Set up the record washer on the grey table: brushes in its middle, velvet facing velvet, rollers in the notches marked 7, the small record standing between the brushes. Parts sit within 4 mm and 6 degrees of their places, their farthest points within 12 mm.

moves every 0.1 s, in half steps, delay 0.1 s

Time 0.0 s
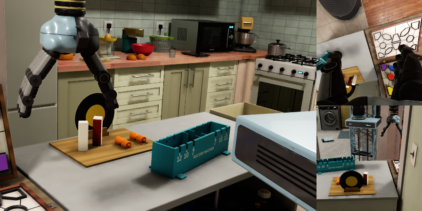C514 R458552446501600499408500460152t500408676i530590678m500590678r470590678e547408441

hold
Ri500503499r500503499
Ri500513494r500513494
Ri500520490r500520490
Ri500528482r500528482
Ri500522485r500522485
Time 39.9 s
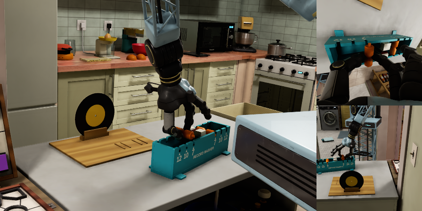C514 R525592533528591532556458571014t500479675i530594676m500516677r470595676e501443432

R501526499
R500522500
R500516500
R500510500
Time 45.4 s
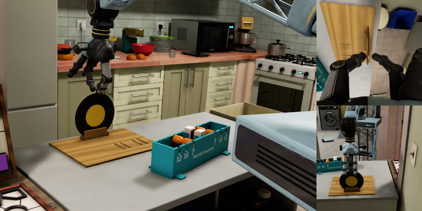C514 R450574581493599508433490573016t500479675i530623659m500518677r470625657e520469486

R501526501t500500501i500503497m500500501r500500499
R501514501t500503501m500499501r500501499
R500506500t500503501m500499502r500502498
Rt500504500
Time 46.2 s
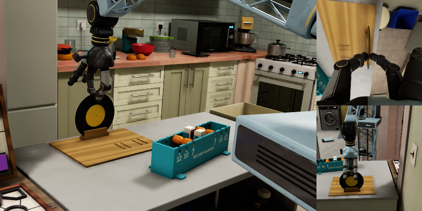C514 R451580581493599508433490573000t500487676i530621661m500510678r470624657e520472487

Rt500503499i500504497m500495498r500499501
R500500500t500507496i500500499m500487493r500494505
Rt500512494i500496503m500479489r500493506
R500498500t500513493i500492506m500479489r500492506
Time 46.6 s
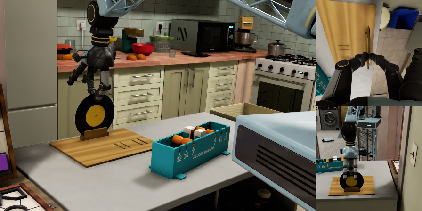C514 R450580581493599508433490573000t500488676i530621660m500508678r470622659e520472487

R500486500t500513494i500492506r500492506
R501468499i500492506r500492506
R504442498i500492505r500492505
R512422495i500492505r500492505
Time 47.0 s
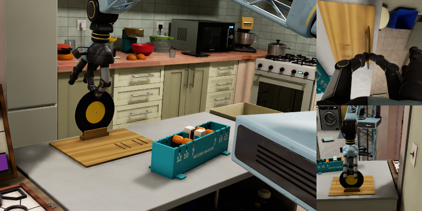C514 R450575581493599508433490573000t500489675i530612667m500508677r470612667e520470487

R543428485500498500500i500492505r500492505e518424471
R576444471499496499500i500492505r500492505e530402463
R595460461499494499500i500492505r500492505e544396462
R602470460499494499500i500493503r500492504
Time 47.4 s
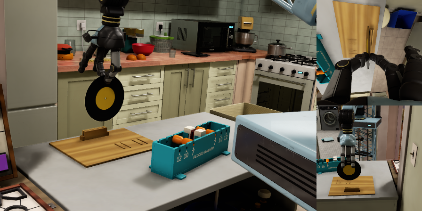C514 R461561577493599508431489572000t500489675i530603673m500508677r470603672e524455481

R605478459499496499500
R604478458499496499500
R604478458499494499500i500497501r500497501
R604478458499494499500
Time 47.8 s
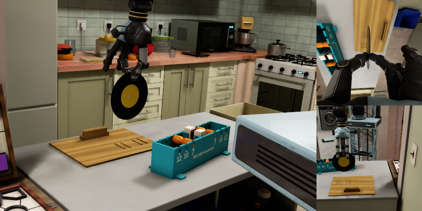C514 R484557568492599508429489569000t500489675i530597675m500508677r470596676e536435474

R604478458497494497500
R602476460497494497500
R602478460499494499500
R604478458499496499500
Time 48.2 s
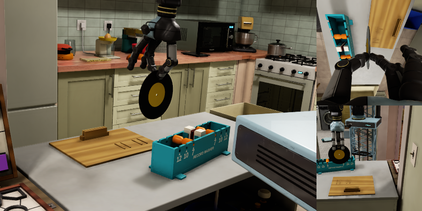C514 R506552559492599507425490566000t500489675i530594676m500508677r470594676e550420467

R604480458497496497500
R601484461497494497500
R587494468
R570502472499496499500e528480480
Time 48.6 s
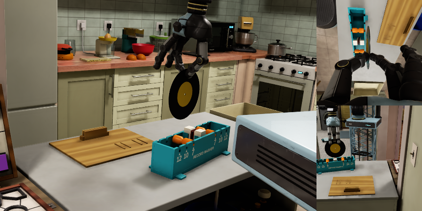C514 R527548550492600506423490563000t500489675i530594676m500508677r470594676e563410459

R543510482
R519512493
R506510500
R503506500
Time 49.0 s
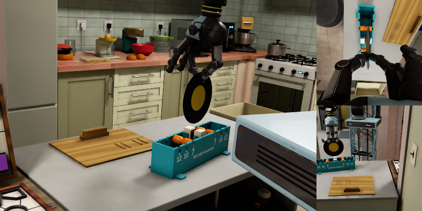C514 R535550547493600506422491562000t500489675i530594676m500508677r470594676e568407457

hold
hold
hold
R500510497501498501500
R498520493
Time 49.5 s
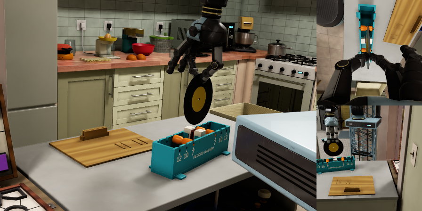C514 R536550547493600506422491562000t500489675i530594676m500508677r470594676e567408457

R500528494
R500532497500500503500
R500540500
R500546500
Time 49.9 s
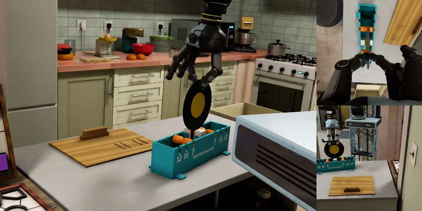C514 R535556546492599506421490561000t500489675i530594676m500508677r470594676e567409459

R500544500
R500536500
R500526500
R500524500
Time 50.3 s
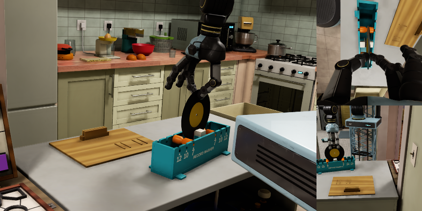C514 R535564546491599506421489561000t500489675i530594676m500508677r470594676e566412464

R500518500
hold
R500508497
hold
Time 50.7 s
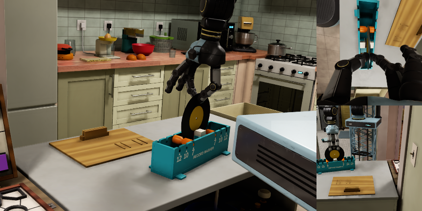C514 R536566546491599507422489561000t500489675i530594676m500508677r470594676e565413465

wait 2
Rt500506498m500489496
R499506499t500501500m500499500
Rt500499500m500501500
Rt500499500
Rt500499500m500500499
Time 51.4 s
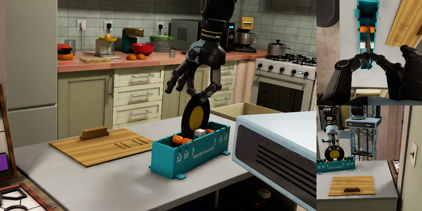C514 R536567546491599506421489561000t500488675i530594676m500511678r470594676e565413466

Rt500498499
Rt500495500i500502499m500504500r500502499
R499496499t500489500i500515492m500510500r500515492
R499486499t500487500i500520489m500513500r500517491
R500468500t500486501i500517490m500513501r500517490
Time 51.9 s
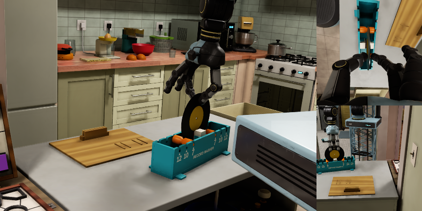C514 R535567546491599506421489561011t500482675i530602673m500516677r470602673e565413466

R501440501t500487501i500514490m500512501r500515490
R503416500t500492501i500512491r500513490
R501406499t500495500m500505500r500510492
R500410500i500506495r500506495
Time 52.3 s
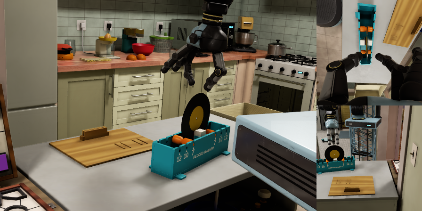C514 R536553546491599507421489561037t500469676i530620660m500529678r470620661e568408459

R500434500
R500460500
R500482500i500501499
R499494501
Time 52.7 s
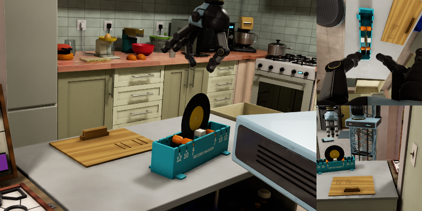C514 R536540546491599507421489561040t500467676i530624657m500530678r470624657e572404452

hold
R500500500
hold
hold
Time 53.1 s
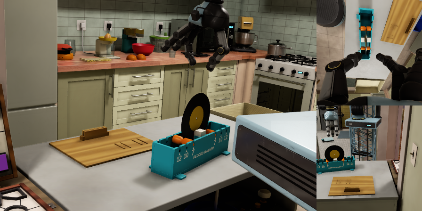C514 R535539546491599506421489561040t500467676i530624657m500530678r470624657e572404452

hold
hold
hold
hold
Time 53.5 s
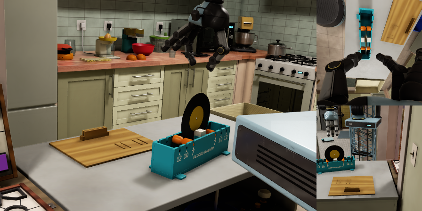C514 R535539546491599506421489561040t500467676i530624657m500530678r470624657e572404452

hold
hold
hold
hold
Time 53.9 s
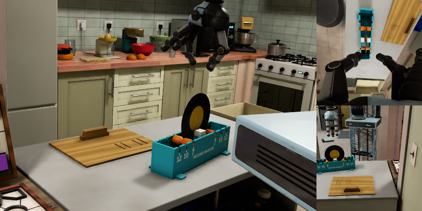C514 R535539546491599506421489561040t500467676i530624657m500530678r470624657e572404452

done
